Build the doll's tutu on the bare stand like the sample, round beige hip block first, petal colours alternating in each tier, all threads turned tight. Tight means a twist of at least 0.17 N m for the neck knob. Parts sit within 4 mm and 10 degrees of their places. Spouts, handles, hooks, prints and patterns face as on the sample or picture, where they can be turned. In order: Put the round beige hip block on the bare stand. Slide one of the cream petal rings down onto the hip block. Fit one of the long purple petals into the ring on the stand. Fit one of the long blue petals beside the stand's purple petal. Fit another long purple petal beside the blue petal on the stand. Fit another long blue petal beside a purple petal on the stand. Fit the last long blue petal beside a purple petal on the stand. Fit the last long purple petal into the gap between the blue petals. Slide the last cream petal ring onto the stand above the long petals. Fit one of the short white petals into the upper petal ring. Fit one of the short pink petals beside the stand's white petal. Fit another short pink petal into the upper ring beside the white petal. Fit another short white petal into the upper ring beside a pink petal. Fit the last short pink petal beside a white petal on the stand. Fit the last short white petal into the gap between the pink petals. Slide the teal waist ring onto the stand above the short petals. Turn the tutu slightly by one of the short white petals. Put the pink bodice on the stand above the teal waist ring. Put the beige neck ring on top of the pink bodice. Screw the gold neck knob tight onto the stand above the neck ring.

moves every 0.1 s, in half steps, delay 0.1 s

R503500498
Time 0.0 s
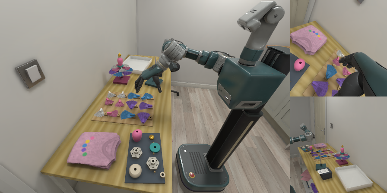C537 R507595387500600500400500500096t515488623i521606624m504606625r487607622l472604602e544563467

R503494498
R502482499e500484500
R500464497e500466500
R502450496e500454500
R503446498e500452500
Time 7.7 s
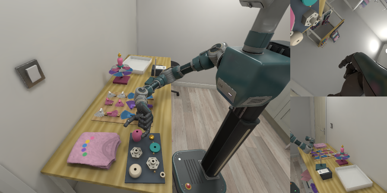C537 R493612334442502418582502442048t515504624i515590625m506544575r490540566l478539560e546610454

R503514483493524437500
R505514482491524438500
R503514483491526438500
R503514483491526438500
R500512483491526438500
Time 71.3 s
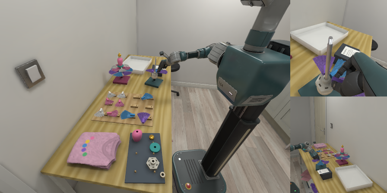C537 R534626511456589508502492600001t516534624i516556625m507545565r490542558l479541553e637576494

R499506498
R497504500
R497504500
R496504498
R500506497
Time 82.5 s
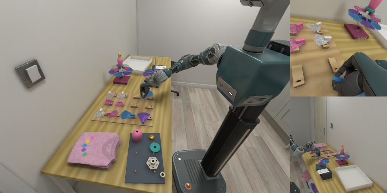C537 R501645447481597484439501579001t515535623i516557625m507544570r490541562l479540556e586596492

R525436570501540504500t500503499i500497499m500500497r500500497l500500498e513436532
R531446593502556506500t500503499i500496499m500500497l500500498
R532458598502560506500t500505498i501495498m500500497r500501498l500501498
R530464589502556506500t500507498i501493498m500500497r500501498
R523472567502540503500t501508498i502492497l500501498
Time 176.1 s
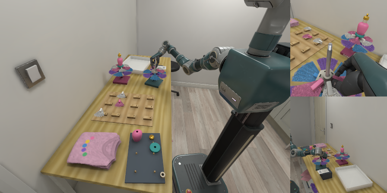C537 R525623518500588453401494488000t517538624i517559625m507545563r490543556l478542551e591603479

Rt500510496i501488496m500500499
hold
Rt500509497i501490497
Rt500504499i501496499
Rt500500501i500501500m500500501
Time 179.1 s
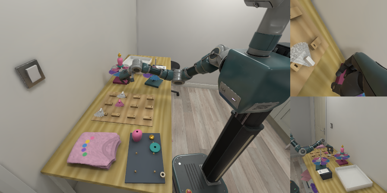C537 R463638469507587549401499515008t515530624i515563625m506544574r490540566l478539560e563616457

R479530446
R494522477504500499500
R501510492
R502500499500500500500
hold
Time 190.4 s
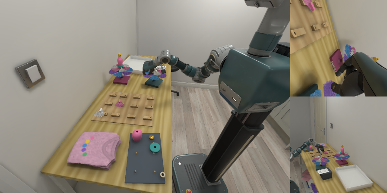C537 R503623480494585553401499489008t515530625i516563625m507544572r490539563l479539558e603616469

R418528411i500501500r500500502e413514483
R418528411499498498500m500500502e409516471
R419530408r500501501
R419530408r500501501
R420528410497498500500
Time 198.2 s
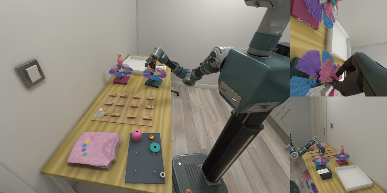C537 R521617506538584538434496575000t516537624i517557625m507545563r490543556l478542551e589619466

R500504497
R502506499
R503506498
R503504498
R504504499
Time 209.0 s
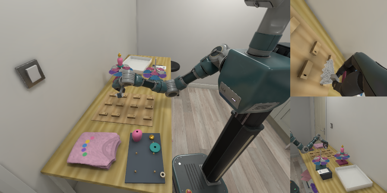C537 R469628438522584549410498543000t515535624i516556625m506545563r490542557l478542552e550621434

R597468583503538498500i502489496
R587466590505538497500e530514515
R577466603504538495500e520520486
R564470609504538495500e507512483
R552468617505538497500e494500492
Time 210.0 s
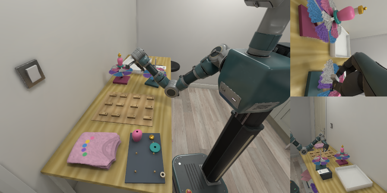C537 R500612491550582529453498588000t515536623i516556625m506545563r490543556l478542551e551622433

R542474619502530496500e456450521
R546480614503524498500
R545494593503516498500
R538506559
R524512524
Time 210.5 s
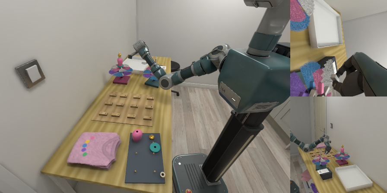C537 R512609519558580517473498596000t515536623i516556625m506545563r490543556l478542551e544612440

R512506506t501506499i501493498r499501499
Rt501503500i500496499r499500500l501500501
Rm500499501r500500501
Rt501504499m500499502r500499502l501499502
R506502491
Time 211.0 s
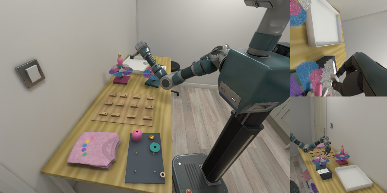C537 R513610520557580518473497596001t515535624i516556625m506545563r490543557l478541551e545613441

R512506479503498500500
R520514459506494501500
R530520438506488501500
R531526437506488501500
R525528458504492499500t501505498i501495498m500500501
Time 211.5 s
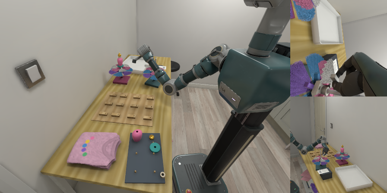C537 R518614510555580525466493594000t515535624i516557625m506544565r490542558l479541553e552623432

R515522482t501504499
Ri501496499
R503502498500500500500
Rt500505499r500500501
hold
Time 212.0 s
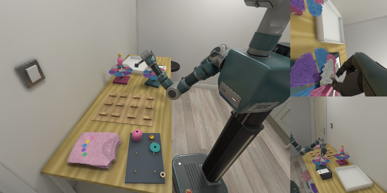C537 R519617508555579527465493593001t515535624i516557625m506544566r490542558l479541553e555626430

hold
hold
R499498498496498498500
R497498500492496496500
R497500500493498497500
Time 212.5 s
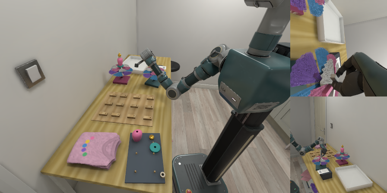C537 R519617508556579526464496593000t515535624i516557626m506544566r490542559l479541553e554625430

R499502498
R502504499
R503504498
R505504497
R506504498
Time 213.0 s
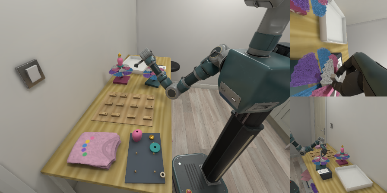C537 R519618508556579524464497593000t515535624i516557626m506544566r490542559l479541553e554625430

R504504499
R504504499
R503506498
R500508497
R500510497
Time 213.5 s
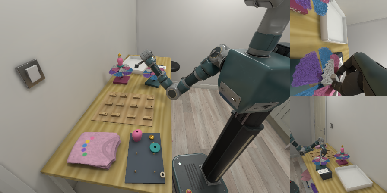C537 R519620508556579524464497593000t515535624i516557626m506544566r490542559l479541553e555626430

R502510499
R502506499
hold
R503502498t501505498i501494498
Rt501507498i501493498m500500499r500500499
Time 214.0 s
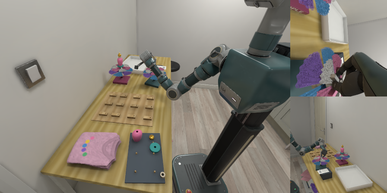C537 R519622508556579525464497593000t515535624i516557626m506544566r490542559l479541553e556626430

Rt501508497i501491497r500501498l500501499
Rt501510497i501490496m500501498
R503498498t502511497i502489496r500501498l500501499
R503496500499504498500i502489496
R501496504500516500500m500500499l500500499
R499496508500528500500t501507498i501493498r500500499
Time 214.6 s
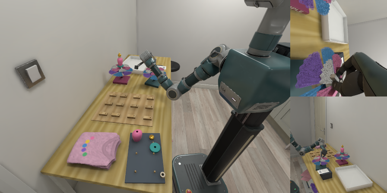C537 R519622508557579523466498594000t515536624i517556625m506545564r490543557l478542552e554625430

R499498508500534500500t500504499i500496499m500499500
R500498510500534500500m500499501r500499501l501500501
R501498509500534500500m500499502r500499502e460464509
R501498509500534500500l501499502e454460500
R501498509500534500500e453456499
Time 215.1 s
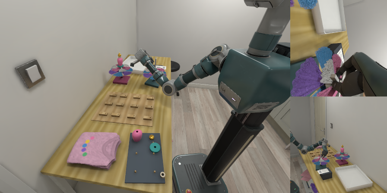C537 R518621510562579505495497600000t515535624i516557625m507544565r490542558l478541552e545617432

R501500509500528500500e461458503
R503502505500516500500
R503502500
R503502498t501505498i501495498m500500501
Rt501507498i501493498
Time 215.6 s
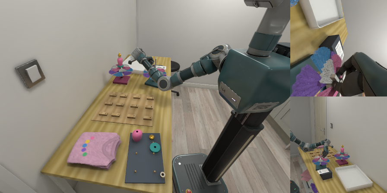C537 R518622512562579495511497599000t514535624i516557625m507544565r490542558l479540553e540611432

Rt501508497i501492497m500501499r500500499l500501499
Rt502509497i502491497m500501498r500501498
R503502498500500500500t501506498i501494498m500500499r500501499
Rt500501500i500499500m500499501r500500501l500499501
Rt500499500i500501500l500499501
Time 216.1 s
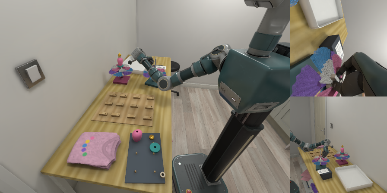C537 R518622512562579495512497599000t514535624i516556625m507545564r490543557l478541552e540611432

Rt500498500i500502500
Rt500498500i499503500
Rt500497500i499504500
Rt500496500i499505500
Ri499505500
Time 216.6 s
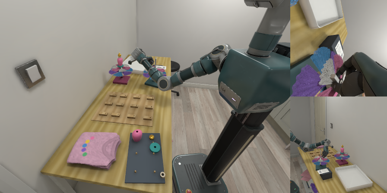C537 R518622512562579495512497599002t514533624i516557625m507544566r490542558l478540553e540611432

R502500499t500496501i499506501
Rt501496501
R503496498t501495501i499506502
R503482498e485488493
R497466492500496500500i499506501e476478483
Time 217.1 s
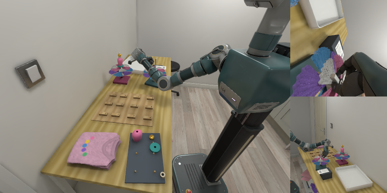C537 R518621512562579495512497599006t515531624i516561625m507544566r490542558l478540553e539611432

R477454477500486500500m500500501
R457454457500472500500t500502500i500500499m500499503r500498503l501499503
R444468434500456500500i500498500m500498504r500498504l501499504
R439484416501442502500i500498500m500498504r500499503l500499503e514536436
R442496406501436502500m500499503r500500502l500500502
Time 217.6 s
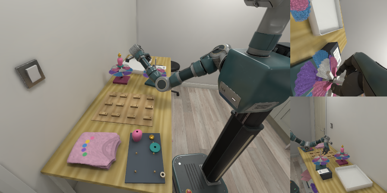C537 R509612502561579509488498599009t515529624i515564626m507542569r490540562l479539556e536612420

R447500403500436500500m500500502r500500502l500500502
R448500405500436500500m500500502e532538438
R450500408501438502500m500501502r500500502e537538459
R457500418501446502500r500500502l501500502e538536488
R464500430500458500500r500500502e532528511
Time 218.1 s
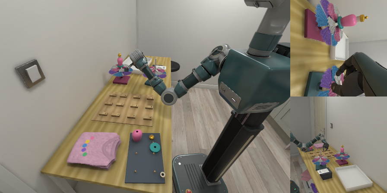C537 R494612479546579541436497577008t515530624i515564626m507542572r490540564l478539558e546622407

R472500449500474500500m499501501e521516520
R482500467498488501500m499501501e508504511
R493500483498496501500m500501501
Rm500501501
hold
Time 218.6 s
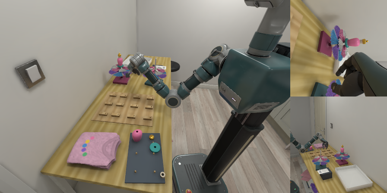C537 R488613470538579548424497565008t515530624i515564626m506543573r490540566l479539560e549624409

hold
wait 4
R503496498
R499492498501500504500
R488484496501498512500e498498514
R474472491499496523500e498498528
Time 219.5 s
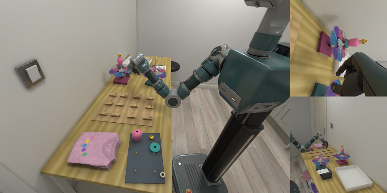C537 R486611469535580548424494565009t515530624i515564626m506544574r490540566l479539560e548624409

R462458485498492533500e499498540
R454444476497490544500e499496547
R446436462494484551500e501492558
R442430445489480554500e503490567
R444430427483474553500e504486573
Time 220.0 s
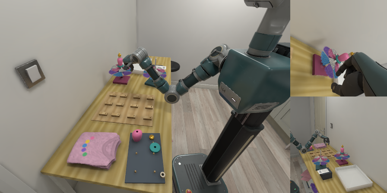C537 R472598462497589546424468557009t515530624i515564626m506544574r490540566l479539560e548623422

R452436407478468549500e506482579
R465448388473464541500e511478582
R481468372469460532500e514474583
R498488365463460521500e517470583
R520512364461460508500e520468581
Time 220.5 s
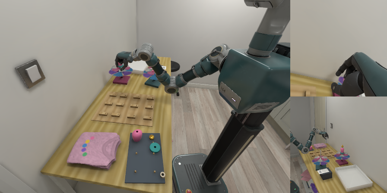C537 R463588436460589521422455544009t515530624i515564626m506544574r490540566l479539560e550618439

R540530372461464496500e522464577
R555546383462470485500e522464570
R567556400466476475500e522464563
R573560420469480470500e522466556
R574558438474486470500e522468548
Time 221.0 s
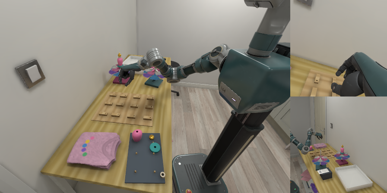C537 R477601404471594479408479533009t515530624i515564626m506544574r490540566l479539560e556608460

R567550456481492472500e519474538
R553538468486496476500e515478529
R538524478490498482500e509484520
R522512490496498491500
hold
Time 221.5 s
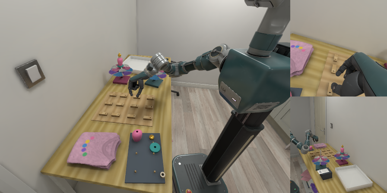C537 R489610396489594468405500531009t515530624i515564626m506544574r490540566l479539560e559603466

R503500498
hold
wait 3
R502498496e498470521
Re495442538
Re495430542
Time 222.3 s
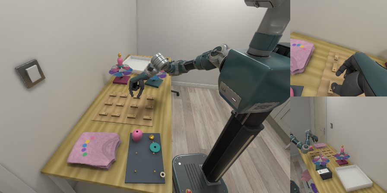C537 R490610396489594468405500531009t515530624i515564626m506544574r490540566l479539560e558598469

Re496434537
Re497434531
R502498496e497436527
Re496438522
Re497442519
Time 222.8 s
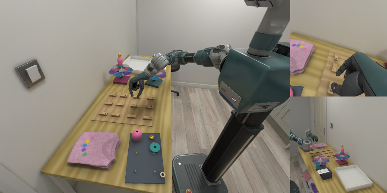C537 R490610396489594468405500531009t515530624i515564626m506544574r490540566l479539560e556582476

Re499446516
Re499450513
R503500498e499454508
Re499452508
Re498454504
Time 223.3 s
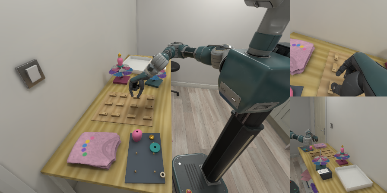C537 R490610396489594468405500531009t515530624i515564626m506544574r490540566l479539560e555571479

Re499454506
Re499454506
Re500460503
hold
hold
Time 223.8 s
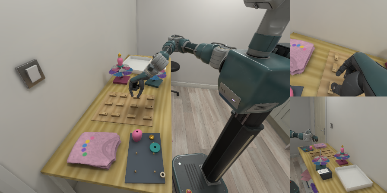C537 R489609396489594467405500531009t515530624i515564626m506544574r490540566l479539560e554559479

hold
hold
R510506486500498500500t500499500i500502500
R517514471500494500500t500493500i500507500
R528528449500486500500t500487500i500513500
R537540430500478500500t500483500i500517500
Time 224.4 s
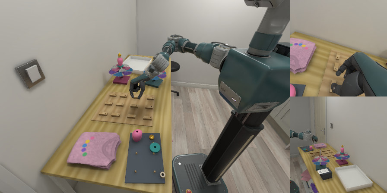C537 R491612393490594467404500529014t515526624i515567626m506544574r490540566l479539560e551561477

R545548415500470500500t500482500i500518500e461520469
R551552408500466500500t500484500i500515500e458522464
R551554406500466500500t500490500
R551556406500464500500
R551556406500464500500
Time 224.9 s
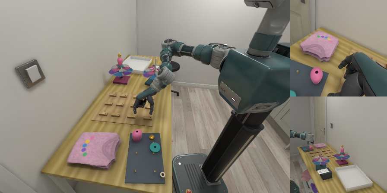C537 R502624373498594466400500504047t515505624i515589626m506544574r490540566l479539560e542566469

R550554407500464500500e459540441
R547554414500470500500e460534440
R539552424500474500500
R529546448500484500500
R517534471
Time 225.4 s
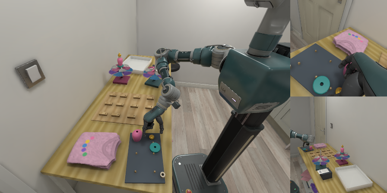C537 R514638350509594467403500475049t515503624i515590626m506544574r490540566l479539560e531576454

R509518489
hold
hold
hold
R500524490
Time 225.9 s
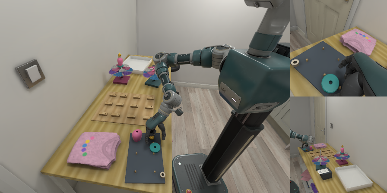C537 R516643347509594468404500473049t515503624i515590626m506544574r490540566l479539560e530580450

R501548484497500500500
R502548486
R501532494e503514493
R500520497
R502516499
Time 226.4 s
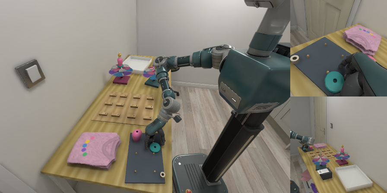C537 R516652345510594466404500473049t515503624i515590626m506544574r490540566l479539560e531586448

R502510499
hold
R502500499
hold
Rt500503500i500499500
Rt500509500i500494500
Rt500512500i500490500
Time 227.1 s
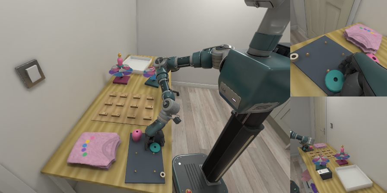C537 R516654345510594466404500473045t515506624i515589626m506544574r490540566l479539560e531587448

Rt500511500i500490500
Rt500504500i500492500
Rt500497500
Rt501506499i501492499
Rt501525496i502477495m500500497r500500498l500500498
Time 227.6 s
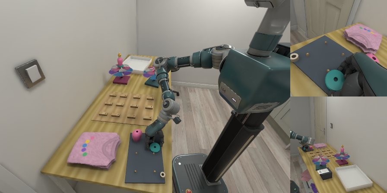C537 R516654345510594466404500473035t515511624i515578626m506544574r490540566l479539560e531587448

Rt503542488i504464488r500500497
Rm500500497l501500497
R502496499t503537490i505466490m500500497r500500497l501500497
R502482499t501530493i505472493m500500497r500500497
R502462503t500523496i503478496m500500497l500500498
